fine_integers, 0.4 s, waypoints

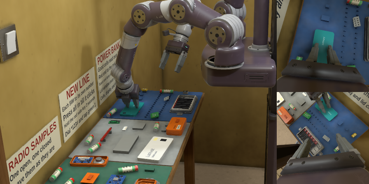R 320 -244 149, 31 46 -83, 82 -57 -1, 86. L 464 -100 26, -1 -58 -81, -100 3 -1, 31. Base. Camera -24 1703 729, 23 -92 -33, -97 -23 -6
31976,-24365,14858,-24537,-12795,-7305,8589,46385,-10027,2623,18283,-18968,5998,3058,0,0,0

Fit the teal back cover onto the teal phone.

32278,-24413,14785,-24537,-12786,-7268,8589,46319,-10093,3254,18315,-18984,5961,3035,-5,-1,2
